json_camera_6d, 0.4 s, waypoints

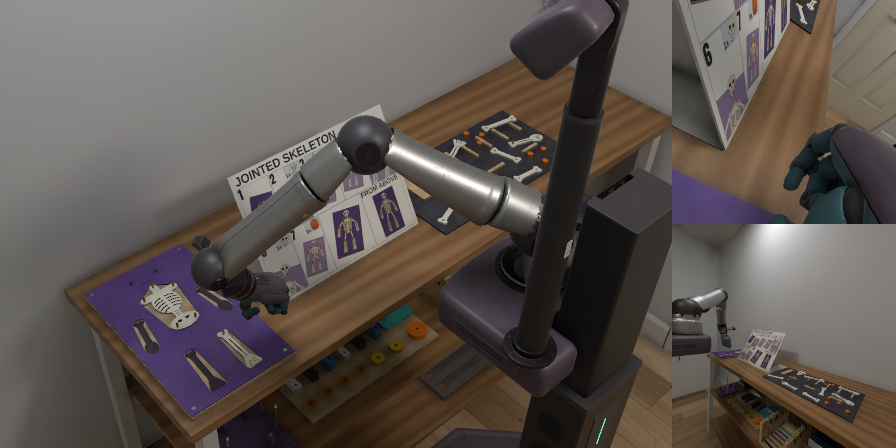R -142 175 1727, -5 71 70, 83 -37 43, 11, tips 17 29 107, 18 65 108, 6 43 74, -10 41 66, -21 39 59. Base. Camera 1364, 0 -75 -66
{"arm": {"position": [-0.142, 0.175, 1.727], "rotation": [-0.561, -0.603, 0.568, 0.827, -0.368, 0.426], "gripper": 0.011, "thumb": [0.017, 0.029, 0.107], "index": [0.018, 0.065, 0.108], "middle": [0.006, 0.043, 0.074], "ring": [-0.010, 0.041, 0.066], "little": [-0.021, 0.039, 0.059]}, "base": [0.000, 0.000, 0.000]}

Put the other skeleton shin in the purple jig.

{"arm": {"position": [-0.016, 0.101, 1.804], "rotation": [-0.333, -0.649, 0.684, 0.943, -0.220, 0.251], "gripper": 0.011, "thumb": [0.017, 0.029, 0.107], "index": [0.018, 0.066, 0.108], "middle": [0.006, 0.044, 0.073], "ring": [-0.010, 0.041, 0.066], "little": [-0.021, 0.040, 0.059]}, "base": [0.000, 0.000, 0.000]}
